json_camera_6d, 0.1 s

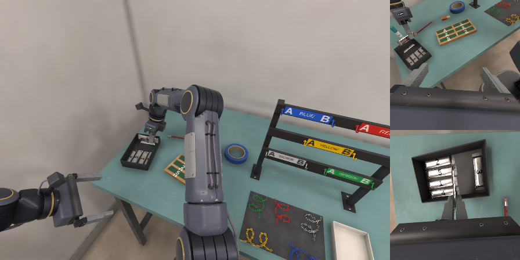R -200 45 893, -28 77 57, 25 -51 82, 4. L -272 191 564, 58 13 80, 49 73 -48, 110. Camera 720, 0 -75 -66
{"right": {"position": [-0.200, 0.045, 0.893], "rotation": [-0.926, -0.374, 0.051, 0.253, -0.515, 0.819], "gripper": 0.004}, "left": {"position": [-0.272, 0.191, 0.564], "rotation": [0.649, -0.668, -0.362, 0.487, 0.732, -0.477], "gripper": 0.110}}

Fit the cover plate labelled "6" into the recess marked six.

{"right": {"position": [-0.174, 0.058, 0.869], "rotation": [-0.901, -0.421, 0.104, 0.294, -0.416, 0.860], "gripper": 0.006}, "left": {"position": [-0.234, 0.173, 0.604], "rotation": [0.556, -0.740, -0.378, 0.587, 0.672, -0.452], "gripper": 0.110}}
